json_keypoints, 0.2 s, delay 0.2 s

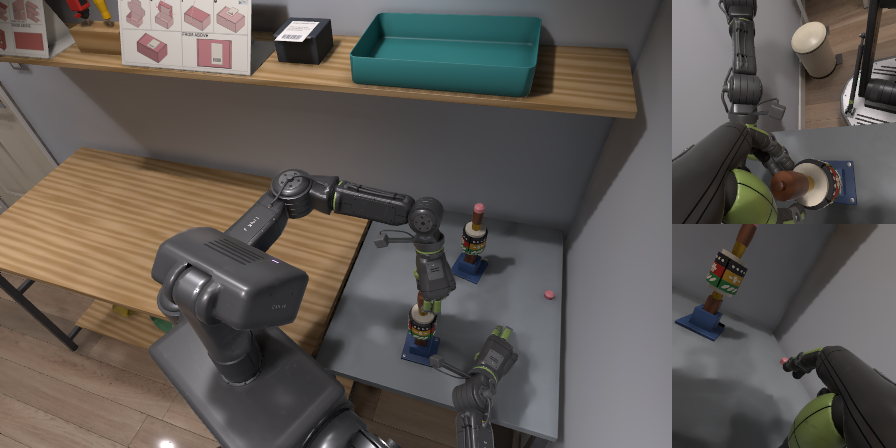R 531 -180 831, 49 17 -86, 87 1 49, 96, tips 15 -12 123, 24 106 124, 6 106 125, -10 40 66, -21 39 59. L 451 -26 1012, 15 22 -96, 54 80 26, 34, tips 15 -23 124, 24 -72 125, 6 -71 125, -10 -43 59, -22 -42 53. Base. Camera -50 -356 1889, 44 54 -72, 69 -71 -11
{"right": {"points": [472.2, -200.9, 933.8, 480.2, -180.7, 802.3, 581.0, -180.1, 859.7], "thumb": [15.0, -12.1, 123.0], "index": [23.6, 105.8, 124.2], "middle": [6.0, 106.2, 125.1], "ring": [-9.7, 39.9, 65.9], "little": [-21.5, 38.7, 59.4]}, "left": {"points": [432.9, -52.0, 1128.0, 465.1, -4.4, 1019.4, 436.2, -47.4, 1005.2], "thumb": [14.8, -22.6, 124.4], "index": [23.5, -71.6, 125.1], "middle": [6.0, -71.2, 125.1], "ring": [-9.9, -42.7, 59.3], "little": [-22.2, -42.0, 53.5]}, "base": [0.0, 0.0, 0.000]}

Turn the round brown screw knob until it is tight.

{"right": {"points": [472.2, -200.6, 933.6, 480.1, -180.5, 802.1, 581.0, -179.8, 859.4], "thumb": [15.0, -12.5, 122.5], "index": [23.9, 105.5, 123.8], "middle": [6.4, 106.4, 125.2], "ring": [-9.8, 40.1, 65.4], "little": [-21.3, 38.7, 59.4]}, "left": {"points": [457.5, -55.9, 1128.3, 441.7, -1.4, 1019.2, 456.3, -50.9, 1005.5], "thumb": [14.9, -22.8, 124.4], "index": [23.4, -71.5, 125.1], "middle": [6.0, -71.0, 125.1], "ring": [-9.8, -41.6, 61.4], "little": [-22.4, -40.8, 55.7]}}
